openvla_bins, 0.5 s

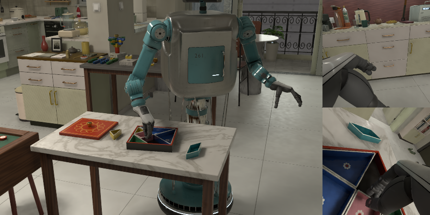R -61 125 1592, -1 91 42, 47 38 -80, 5, tips 14 33 124, 24 50 126, 7 56 125. L 637 -14 1772, 6 94 -33, -99 11 12, 96, tips 15 12 123, 21 -106 124, 4 -106 125. Base. Camera 668, -1 -95 -32

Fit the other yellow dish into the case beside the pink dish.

108 100 131 125 105 118 76 128 124 128 128 136 127 128 134 128 128 128 128 128 128 128 255 128 128 128 128 128 128 128 128 128 128 128 128
